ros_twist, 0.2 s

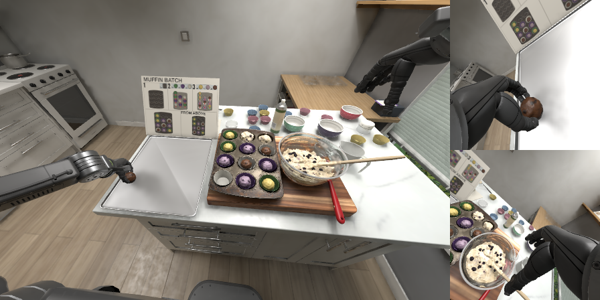R 477 -276 1292, 0 0 -100, 100 0 0, 81, tips 13 -10 103, 18 89 104, 3 90 105, -11 90 102, -24 88 86. L 450 433 943, 0 0 -100, -92 -38 0, 38, tips 13 -12 104, 20 -63 105, 5 -63 105, -8 -33 54, -18 -33 49. Base. Camera 134 9 1439, 71 7 -70, 11 -99 0

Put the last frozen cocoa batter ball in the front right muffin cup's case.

right_twist: {linear: {x: 0.000, y: 0.000, z: 0.000}, angular: {x: 0.00, y: 0.00, z: 0.00}}
right_gripper: {position: 0.081}
right_thumb: {thumb_x: 0.000, thumb_y: 0.000, thumb_z: 0.000}
right_index: {index_x: 0.000, index_y: 0.000, index_z: 0.000}
right_middle: {middle_x: 0.000, middle_y: 0.000, middle_z: 0.000}
right_ring: {ring_x: 0.000, ring_y: 0.000, ring_z: 0.000}
right_little: {little_x: 0.000, little_y: 0.000, little_z: 0.000}
left_twist: {linear: {x: 0.001, y: -0.003, z: 0.084}, angular: {x: 0.00, y: 0.00, z: 0.00}}
left_gripper: {position: 0.023}
left_thumb: {thumb_x: 0.002, thumb_y: -0.007, thumb_z: -0.002}
left_index: {index_x: 0.000, index_y: 0.000, index_z: 0.000}
left_middle: {middle_x: 0.000, middle_y: 0.000, middle_z: 0.000}
left_ring: {ring_x: 0.000, ring_y: 0.000, ring_z: -0.007}
left_little: {little_x: 0.005, little_y: 0.000, little_z: -0.005}
cmd_vel: {linear: {x: 0.000, y: 0.000}, angular: {z: 0.00}}
